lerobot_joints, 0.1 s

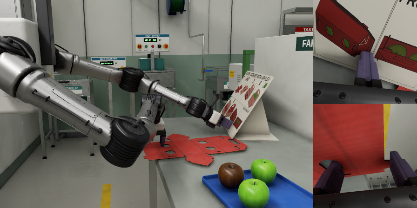R joints 55 17 -74 100 62 -84 -17, 451 42 868, -2 28 -96, -100 -5 0, 84. L joints 75 14 -104 43 20 -26 -94, 826 171 892, 88 -2 -47, -2 -100 1, 0. Torso joints 343. Base. Camera 336 -967 1209, 14 97 -18, 99 -14 -2
{"right_j1.pos": 54.9, "right_j2.pos": 16.7, "right_j3.pos": -73.7, "right_j4.pos": 99.8, "right_j5.pos": 62.5, "right_j6.pos": -84.0, "right_j7.pos": -17.0, "right_grip.pos": 89, "left_j1.pos": 74.8, "left_j2.pos": 14.3, "left_j3.pos": -103.8, "left_j4.pos": 42.9, "left_j5.pos": 19.9, "left_j6.pos": -26.1, "left_j7.pos": -94.2, "left_grip.pos": 0, "t1.pos": 342.6, "forward.pos": 0.0, "left.pos": 0.0, "turn_left.pos": 0.0}

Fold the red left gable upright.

{"right_j1.pos": 54.6, "right_j2.pos": 17.5, "right_j3.pos": -73.8, "right_j4.pos": 100.8, "right_j5.pos": 63.6, "right_j6.pos": -85.3, "right_j7.pos": -15.9, "right_grip.pos": 85, "left_j1.pos": 74.2, "left_j2.pos": 13.4, "left_j3.pos": -103.5, "left_j4.pos": 40.0, "left_j5.pos": 18.4, "left_j6.pos": -25.5, "left_j7.pos": -93.5, "left_grip.pos": 0, "t1.pos": 342.2, "forward.pos": 0.0, "left.pos": 0.1, "turn_left.pos": 0.0}
